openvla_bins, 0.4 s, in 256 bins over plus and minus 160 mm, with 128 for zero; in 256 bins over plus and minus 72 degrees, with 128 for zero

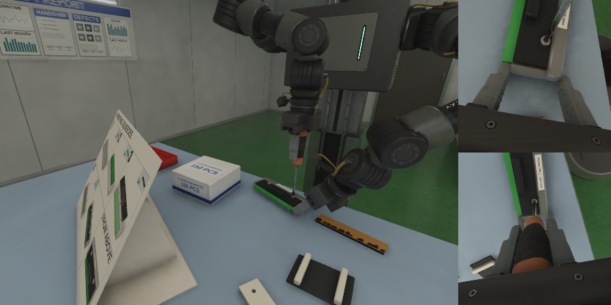R 188 5 639, -1 93 36, 77 -23 60, 29. L 212 150 649, -36 55 75, 82 -20 53, 58. Base. Camera 392, 0 -93 -36

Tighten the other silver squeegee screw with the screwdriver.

130 122 126 128 182 149 1 128 128 128 128 128 128 111 128 128 128
